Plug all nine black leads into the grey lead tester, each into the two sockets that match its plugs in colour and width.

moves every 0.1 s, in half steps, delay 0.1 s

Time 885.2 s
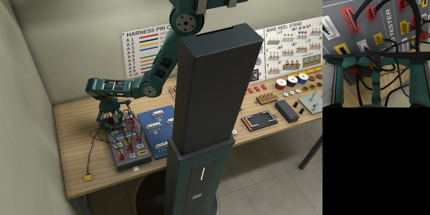C548 R441774460511591460451470418030t500478635i521512637m479512637e488699456

hold
Rt500500503i497499500m502499500
Rt500506502i493496500m507496501
R500506498498500500500t500502501i497498499m502499500
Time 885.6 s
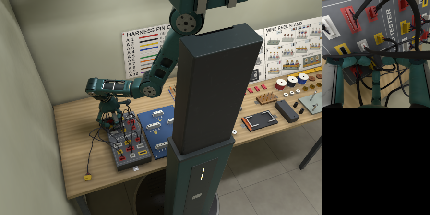C548 R441774460511591460451470418027t500479635i519511637m481511636e488699456

Rt500504498i493496495m506496495
Rt500508495i488493491m513493490
Rt500511494i485491489m517490487
R502502498i489494493m516491489
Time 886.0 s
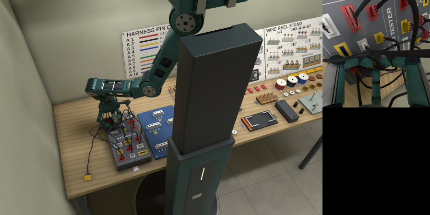C548 R441774460511591460451469418014t500483633i509505631m484509635e488699456

Rt500510495m516491488
Rt500511495m517490488
Ri492495495
hold
Rt500511494i492495494
